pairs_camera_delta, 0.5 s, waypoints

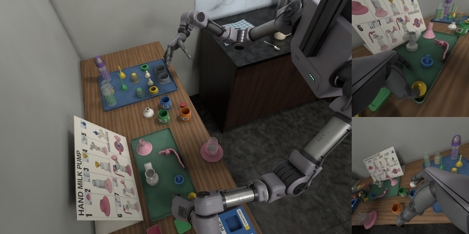R 13 -290 1053, 23 97 -4, -96 24 14, 96, tips 15 -12 123, 26 105 124, 5 106 125, -16 106 122, -40 102 103. L 42 337 857, 22 14 96, 97 10 -24, 35, tips 15 -11 124, 23 -78 125, 5 -44 74, -11 -40 66, -27 -38 59. Base. Camera 1733, -7 -61 -79

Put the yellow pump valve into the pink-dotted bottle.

R: position x=+0 y=+0 z=+0 thumb thumb_x=+0 thumb_y=+0 thumb_z=+0 index index_x=+0 index_y=+0 index_z=+0 middle middle_x=+0 middle_y=+0 middle_z=+0 ring ring_x=+0 ring_y=+0 ring_z=+0 | L: position x=+5 y=+1 z=+12 rotation rx=+0.2 ry=+2.2 rz=+3.0 grip=-2 thumb thumb_x=+0 thumb_y=-2 thumb_z=+0 index index_x=+0 index_y=+0 index_z=+0 middle middle_x=+0 middle_y=+0 middle_z=+0 ring ring_x=+0 ring_y=+0 ring_z=+0 little little_x=+0 little_y=+0 little_z=+0 | base forward=+0 left=+0 turn_left=+0.0
